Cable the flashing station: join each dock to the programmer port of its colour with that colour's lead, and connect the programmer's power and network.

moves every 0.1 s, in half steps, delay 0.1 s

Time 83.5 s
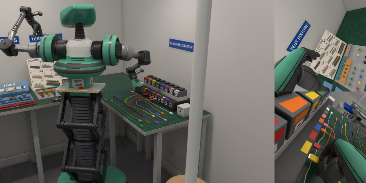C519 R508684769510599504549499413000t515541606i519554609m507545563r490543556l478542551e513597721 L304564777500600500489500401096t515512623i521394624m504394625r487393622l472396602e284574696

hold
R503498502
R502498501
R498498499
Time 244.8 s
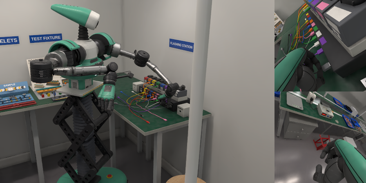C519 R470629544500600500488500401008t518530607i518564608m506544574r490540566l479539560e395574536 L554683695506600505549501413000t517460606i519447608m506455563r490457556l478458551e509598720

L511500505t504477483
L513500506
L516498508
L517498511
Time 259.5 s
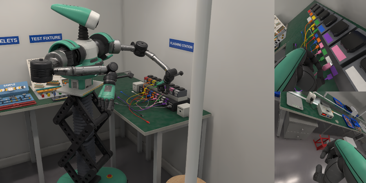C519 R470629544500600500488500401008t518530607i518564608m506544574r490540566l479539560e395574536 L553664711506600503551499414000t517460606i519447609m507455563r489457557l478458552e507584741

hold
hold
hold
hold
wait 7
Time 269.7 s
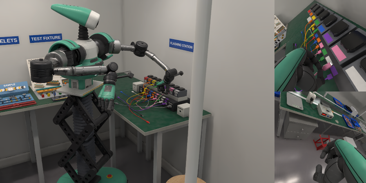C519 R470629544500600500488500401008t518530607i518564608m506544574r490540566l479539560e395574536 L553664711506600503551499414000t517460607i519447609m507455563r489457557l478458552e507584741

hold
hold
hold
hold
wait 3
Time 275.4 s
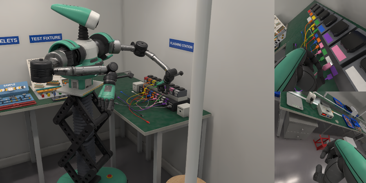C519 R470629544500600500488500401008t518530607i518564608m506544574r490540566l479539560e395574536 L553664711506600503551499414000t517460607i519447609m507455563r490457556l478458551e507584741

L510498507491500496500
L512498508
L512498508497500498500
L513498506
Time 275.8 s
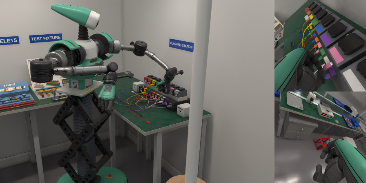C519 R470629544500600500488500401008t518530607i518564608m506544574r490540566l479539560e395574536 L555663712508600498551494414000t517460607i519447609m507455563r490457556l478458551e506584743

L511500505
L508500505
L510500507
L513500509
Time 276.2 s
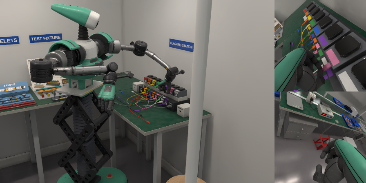C519 R470629544500600500488500401008t518530607i518564608m506544574r490540566l479539560e395574536 L556663712509600497550493414000t517460607i519447609m507455563r490457556l478458551e506584742

L515500510
L515500510
hold
hold
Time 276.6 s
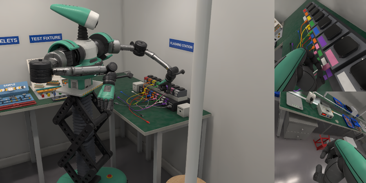C519 R469629544500600500488500401008t518530607i518564608m506544574r490540566l479539560e395574536 L557663713509600497550493414000t517460607i519446609m507455563r490457556l478458551e507584742

hold
hold
hold
L515502510
L518502512
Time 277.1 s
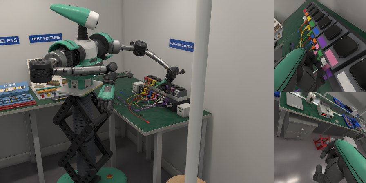C519 R469629544500600500488500401008t518530607i518564608m506544574r490540566l479539560e395574536 L557663713509600497550493414000t517460607i519446609m507455563r490457556l478458551e507584742

L520502513
L518500509
hold
hold
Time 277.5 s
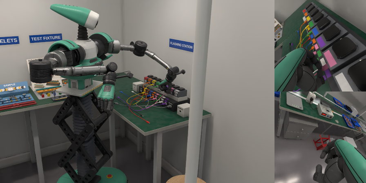C519 R469629544501600500488500401008t518530607i518564608m506544574r490540566l479539560e395574536 L558663713508600497550493414000t516460607i519446609m507455563r490457556l478458551e507584742

hold
L516500508t505479484i505521483r500500501l500500501
L515500507t503490493i503510491m499500503r500501502l501500503
L513500506t502504499i500496497m499503507r500501505l501501505
L509500504t501510500i499490499m500503508r500502505l501502504
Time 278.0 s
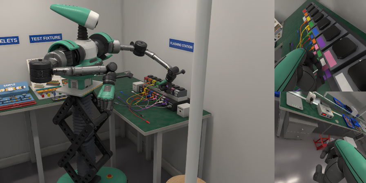C519 R469629544500600500488500401008t518530607i518564608m506544574r490540566l479539560e395574536 L558663713509600497551493414000t516460606i519445608m506456566r490458558l478459553e507584742

L503500502t502512501i499490500m500501507l500501503
L498500499t501510502i499492501m500499504r500500502
L492496497t500503500i500497500m500500502r500500502l500500502
L492490495500502500500t500499500i500501500m500499502r500500502
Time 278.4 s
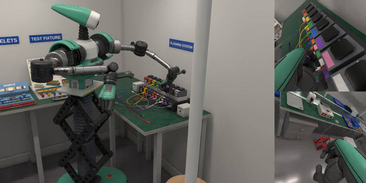C519 R470629544500600500488500401008t518530607i518564608m506544574r490540566l479539560e395574536 L558663713509600497551493414011t518471607i518434608m506457573r490459562l478460557e507584742

L490482493500504500500r500500502l501500502
L488478492500508500500r500500502
L480474490502518501500
L474474485502526501500r500501501l500501501
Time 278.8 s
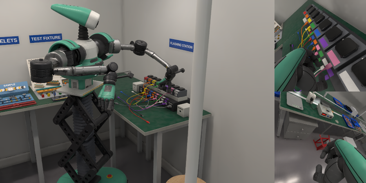C519 R470629544500600500488500401008t518530607i518564608m506544574r490540566l479539560e395574536 L556659712509600497545493411008t518470607i518436608m506456575r490459565l479460559e506582744

L467476481502532504500r500501501
L466478478502538504500
L463480476502540504500
L464480479503542502500l501500500
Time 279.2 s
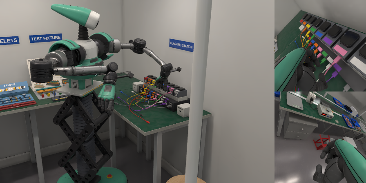C519 R470629544500600500488500401008t518530607i518564608m506544574r490540566l479539560e395574536 L549654707506600497521496402008t518469607i518436608m506456575r490460566l478461559e504579748

L466476483503542502500
L469472489503540502500
L475464498501540503500
L480458506501540503500
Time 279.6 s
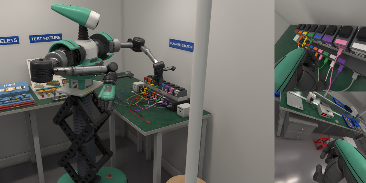C519 R470629544500600500488500401008t518530607i518564608m506544574r490540566l479539560e395574536 L542649705504600497492498400008t518469607i518436608m506456575r490460566l479461559e501577753

L482452512502540504500
L485450516503540502500
L485448519503542502500
L486448517503540502500
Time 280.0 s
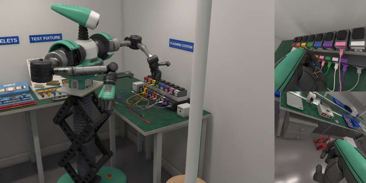C519 R470629544500600500488500401008t518530607i518564608m506544574r490540566l479539560e395574536 L539639708502600498464499407008t518469607i518436608m506456575r490460566l479461559e495574761

L487452516502536501500
L489458514502532501500
L491470511502524501500
L496480507502516501500
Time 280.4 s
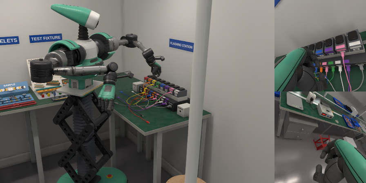C519 R470629544500600500488500401008t518530607i518564608m506544574r490540566l479539560e395574536 L536630711501600500444500417008t518469607i518436608m506456575r490460566l479461559e488573768

L498490503
hold
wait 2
B500500501
B500499505
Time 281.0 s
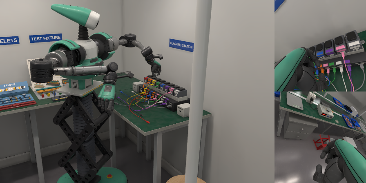C519 R470629544500600500488500401008t518530607i518564608m506544574r490540566l479539560e395574536 L536629711501600500441501419008t518469607i518436608m506456575r490460566l479461559e487573769

B500499512
B500498519
B500498525
B500496530
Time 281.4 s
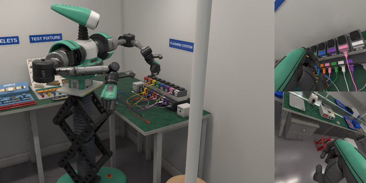C519 R475629546500600500493500400008t518530607i518564608m506544574r490540566l479539560e401574534 L533629717501600500445501416008t518469607i518436608m506456575r490460566l479461559e481573771

B500496536
B500495543
B500495549
B500494554
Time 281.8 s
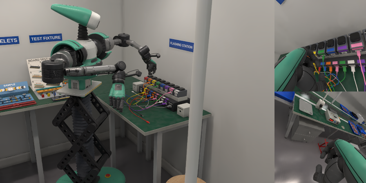C519 R488629552500600500505500400008t518530607i518564608m506544574r490540566l479539560e415574532 L526629728501600500455501411008t518469607i518436608m506456575r490460566l479461559e468573777

B500494559
B501493564
B501492568
B500492572
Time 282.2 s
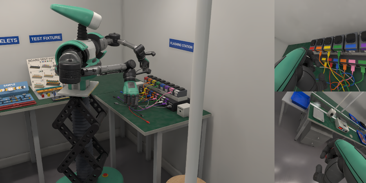C519 R503628562500600500520500402008t518530607i518564608m506544574r490540566l479539560e437574531 L514629742501600500469501405008t518469607i518436608m506456575r490460566l479461559e446573781

B500492576
B501491580
B501491583
B500491586
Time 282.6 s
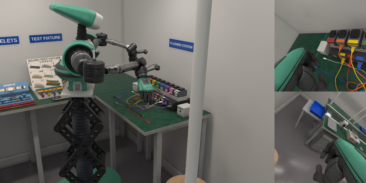C519 R521628580500600500541500409008t518530607i518564608m506544574r490540566l479539560e465574536 L493629758501600501491501400008t518469607i518436608m506456575r490460566l479461559e418573782

B500491587
B501490589
B501490590
B501490592
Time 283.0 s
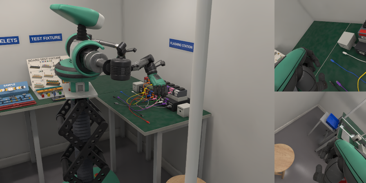C519 R537628605500600500562500422008t518530607i518564608m506544574r490540566l479539560e494574549 L466629771501600501515501401008t518469607i518436608m506456575r490460566l479461559e387573775

B500490592
B501490592
B501490591
B501490590
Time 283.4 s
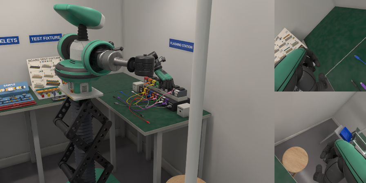C519 R547629635500600500580500440008t518530607i518564608m506544574r490540566l479539560e519574569 L435629776500600501540501409008t518469607i518436608m506456575r490460566l479461559e358573760

B500490588
B500490586
B501491584
B501491581
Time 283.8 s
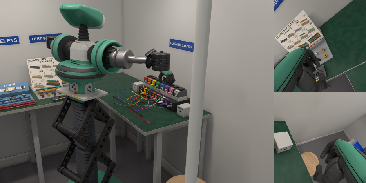C519 R548629668500600500593500465008t518530607i518564608m506544574r490540566l479539560e538574593 L402629773500600501564501423008t518469607i518436608m506456575r490460566l479461559e335573739

B501492578
B500492574
B500493571
B500493566
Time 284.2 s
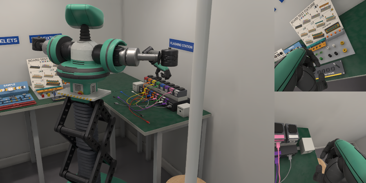C519 R544629690500600500598500483008t518530607i518564608m506544574r490540566l479539560e549574618 L381629766500600501577501437008t518469607i518436608m506456575r490460566l479461559e319573717

B500493562
B500493556
B500494551
B501495545
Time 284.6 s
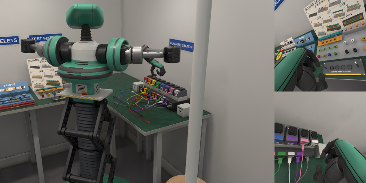C519 R537629709500600500600500500008t518530607i518564608m506544574r490540566l479539560e554574638 L363629756500600501587501451008t518469607i518436608m506456575r490460566l479461559e311573698

B500496540
B500496534
B500497528
B500498521
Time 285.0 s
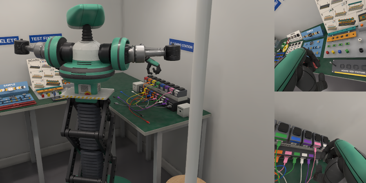C519 R530629720500600500599500511008t518530607i518564608m506544574r490540566l479539560e555574650 L353629748500600501592501460008t518469607i518436608m506456575r490460566l479461559e308573686

B500499515
B500499508
hold
hold
